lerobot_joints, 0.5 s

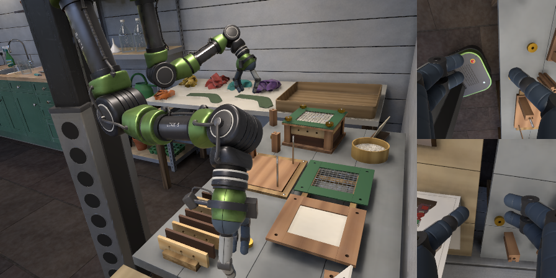R joints 28 11 88 -36 -83 -114, 468 -505 140, 0 1 -100, 9 100 1, 41, tips 0 -30 145, 12 29 146, -12 29 146. L joints 39 -5 118 37 -94 121, 400 398 207, 1 0 -100, 88 -47 0, 53, tips 0 36 145, 12 -35 147, -12 -35 147. Torso joints 816. Base. Camera 556 -911 565, -24 88 -40, 97 22 -10
{"right_j1.pos": 28.2, "right_j2.pos": 10.7, "right_j3.pos": 88.4, "right_j4.pos": -36.5, "right_j5.pos": -82.8, "right_j6.pos": -113.6, "right_grip.pos": 33, "right_thumb_x.pos": 0.0, "right_thumb_y.pos": -29.6, "right_thumb_z.pos": 144.8, "right_index_x.pos": 11.5, "right_index_y.pos": 28.6, "right_index_z.pos": 146.3, "right_middle_x.pos": -11.5, "right_middle_y.pos": 28.6, "right_middle_z.pos": 146.2, "left_j1.pos": 39.3, "left_j2.pos": -5.0, "left_j3.pos": 117.7, "left_j4.pos": 36.6, "left_j5.pos": -93.9, "left_j6.pos": 121.3, "left_grip.pos": 42, "left_thumb_x.pos": 0.0, "left_thumb_y.pos": 35.8, "left_thumb_z.pos": 145.3, "left_index_x.pos": 11.5, "left_index_y.pos": -34.7, "left_index_z.pos": 146.6, "left_middle_x.pos": -11.5, "left_middle_y.pos": -34.7, "left_middle_z.pos": 146.6, "t1.pos": 815.8, "forward.pos": 0.0, "left.pos": 0.0, "turn_left.pos": 0.0}

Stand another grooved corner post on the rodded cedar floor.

{"right_j1.pos": 28.2, "right_j2.pos": 10.5, "right_j3.pos": 88.7, "right_j4.pos": -36.5, "right_j5.pos": -82.8, "right_j6.pos": -113.7, "right_grip.pos": 33, "right_thumb_x.pos": 0.0, "right_thumb_y.pos": -29.3, "right_thumb_z.pos": 144.8, "right_index_x.pos": 11.5, "right_index_y.pos": 28.7, "right_index_z.pos": 146.2, "right_middle_x.pos": -11.5, "right_middle_y.pos": 28.7, "right_middle_z.pos": 146.2, "left_j1.pos": 39.4, "left_j2.pos": -5.0, "left_j3.pos": 117.8, "left_j4.pos": 36.7, "left_j5.pos": -94.0, "left_j6.pos": 121.2, "left_grip.pos": 43, "left_thumb_x.pos": 0.0, "left_thumb_y.pos": 35.8, "left_thumb_z.pos": 145.4, "left_index_x.pos": 11.5, "left_index_y.pos": -35.3, "left_index_z.pos": 146.8, "left_middle_x.pos": -11.5, "left_middle_y.pos": -35.3, "left_middle_z.pos": 146.8, "t1.pos": 815.8, "forward.pos": 115.2, "left.pos": 40.2, "turn_left.pos": -2.3}
